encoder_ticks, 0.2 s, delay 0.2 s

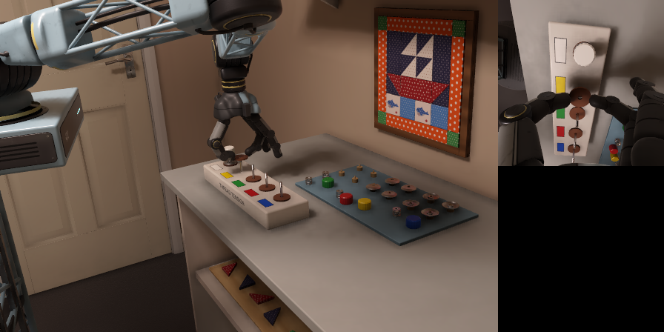R joints 30 78 75 123 -88 70 73, 546 226 88, 0 0 -100, 95 30 0, 30, tips 0 -29 158, 30 95 176, 0 24 161, -30 95 177. Torso joints 582. Base. Camera 351 -1066 541, 15 93 -35, 98 -19 -8
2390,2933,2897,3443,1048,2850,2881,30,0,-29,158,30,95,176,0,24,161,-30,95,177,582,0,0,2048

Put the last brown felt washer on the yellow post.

2388,2943,2892,3442,1036,2851,2884,15,0,-24,156,30,94,176,0,15,157,-30,94,177,582,0,0,2048
